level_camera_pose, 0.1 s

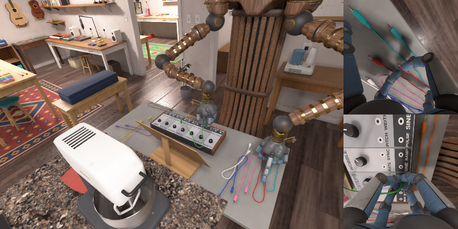R 168 796 941, -1 100 -2, 99 1 16, 4, tips 0 -11 177, 12 0 178, 0 13 179, -11 0 178. L 478 866 656, 0 100 0, 84 0 -54, 10, tips 0 16 159, 144 0 159, 0 -14 158, -141 0 162. Base. Camera 879, -5 59 80, 100 9 0
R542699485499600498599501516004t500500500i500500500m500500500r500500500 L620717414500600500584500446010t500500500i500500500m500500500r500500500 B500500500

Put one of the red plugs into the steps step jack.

R542699485499600498599501516000t500534471i450500451m500449450r549499451 L619718414500600500584500446000t500493496i496500503m500511493r499500499
